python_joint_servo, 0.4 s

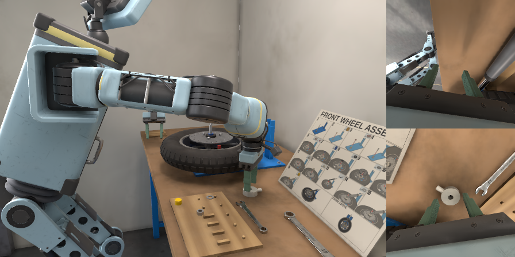R joints 111 34 -108 82 89 -69 -87, 560 -213 39, 0 1 -100, -69 -73 -1, 57. L joints 88 90 -88 123 100 -61 -76, 317 359 70, -9 -40 -91, 98 -19 -1, 57. Torso joints 418. Base. Camera 158 -994 449, 25 94 -25, 97 -26 -2
right.servo_j([1.933, 0.589, -1.883, 1.437, 1.555, -1.201, -1.524])
right.gripper.move(0.057)
left.servo_j([1.537, 1.571, -1.533, 2.150, 1.754, -1.072, -1.323])
left.gripper.move(0.057)
torso.move(0.418)
base.move(0.000, 0.000, 0.000)

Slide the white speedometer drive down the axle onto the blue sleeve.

right.servo_j([1.897, 0.575, -1.885, 1.407, 1.536, -1.176, -1.530])
left.servo_j([1.536, 1.570, -1.533, 2.149, 1.754, -1.072, -1.323])
